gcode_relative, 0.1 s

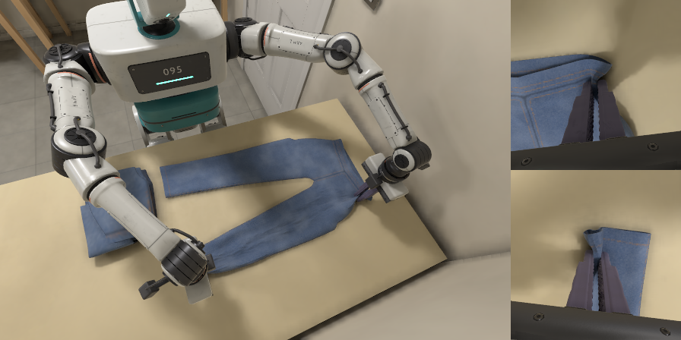R 623 -88 796, 0 0 -100, -100 0 0, 7. L 581 459 796, 0 -1 -100, 100 0 0, 7. Base. Camera 704 -29 1521, -40 24 -89, 37 93 9

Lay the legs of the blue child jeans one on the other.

T1 G91 G1 X-2.3 Y-0.2 Z6.9 A0.0 B0.0 C0.0 S7.4
T2 G91 G1 X-1.2 Y-0.2 Z4.8 A0.0 B0.0 C0.0 S5.0
